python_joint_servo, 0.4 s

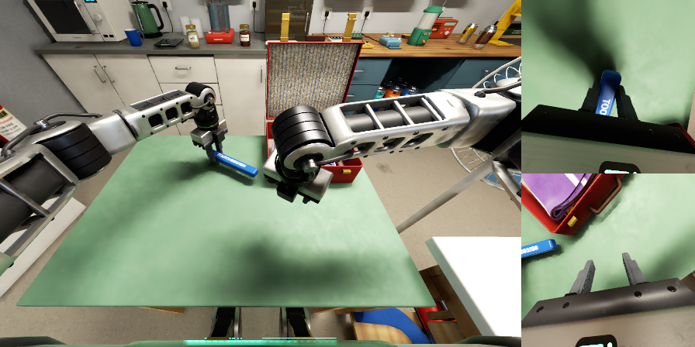R joints 89 26 -92 127 -108 100 132, 351 -78 133, 29 -14 -95, -53 -85 -4, 50. L joints 75 20 -80 56 -104 86 94, 573 157 44, 0 0 -100, 85 -52 0, 29. Torso joints 392. Base. Head 0 49. Camera 118 0 462, 66 0 -75, 0 -100 0
right.servo_j([1.547, 0.454, -1.604, 2.218, -1.879, 1.745, 2.308])
right.gripper.move(0.050)
left.servo_j([1.315, 0.353, -1.396, 0.978, -1.812, 1.505, 1.635])
left.gripper.move(0.029)
torso.move(0.392)
base.move(0.000, 0.000, 0.000)
head.move(-0.001, 0.849)

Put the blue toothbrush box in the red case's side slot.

right.servo_j([1.548, 0.337, -1.624, 2.164, -1.918, 1.738, 2.240])
left.servo_j([1.320, 0.353, -1.411, 1.042, -1.807, 1.514, 1.488])
left.gripper.move(0.021)
